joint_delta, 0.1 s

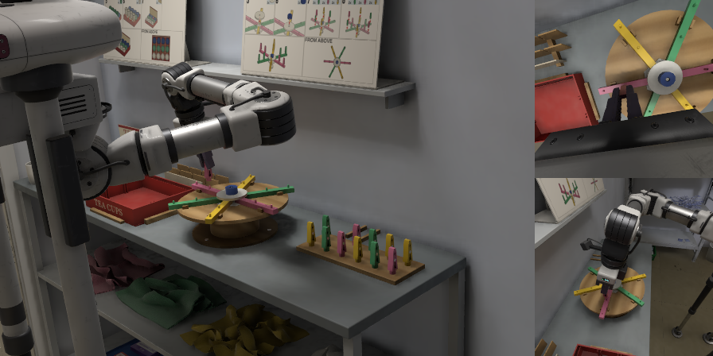R joints 35 96 -80 121 -94 95 87, 663 177 160, 24 -1 -97, -3 -100 0, 11. Torso joints 613. Base. Camera -351 -1126 642, 65 70 -31, 71 -70 -7

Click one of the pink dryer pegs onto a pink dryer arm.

R501499499501498499500489 B500500500
